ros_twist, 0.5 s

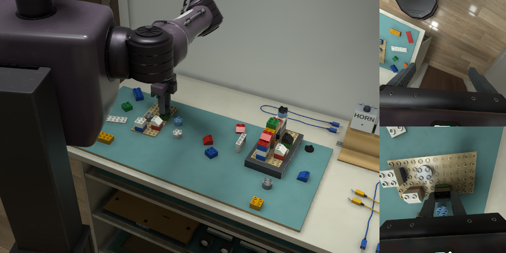R 554 -158 64, 0 0 -100, 96 -29 0, 30. L 433 354 455, 0 0 -100, 0 100 0, 110. Base. Camera -758 -415 991, 79 10 -60, 13 -99 1

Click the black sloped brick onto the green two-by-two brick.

right_twist: {linear: {x: 0.000, y: -0.001, z: -0.001}, angular: {x: 0.00, y: 0.00, z: 0.00}}
right_gripper: {position: 0.000}
left_twist: {linear: {x: 0.000, y: 0.000, z: 0.000}, angular: {x: 0.00, y: 0.00, z: 0.00}}
left_gripper: {position: 0.110}
cmd_vel: {linear: {x: 0.000, y: 0.000}, angular: {z: 0.000}}
